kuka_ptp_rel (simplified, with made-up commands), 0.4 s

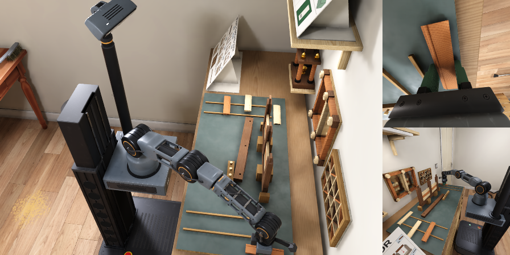R joints 31 70 36 0 74 -30, 608 -331 30, 0 0 -100, -2 -100 0, 35. Torso joints 502. Base. Camera 477 -956 1322, -13 68 -72, 99 16 -3

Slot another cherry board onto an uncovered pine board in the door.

PTP_REL {A1 -0.41, A2 -9.48, A3 8.86, A4 -0.41, A5 -2.99, A6 -1.80}
GRIP(26.9)
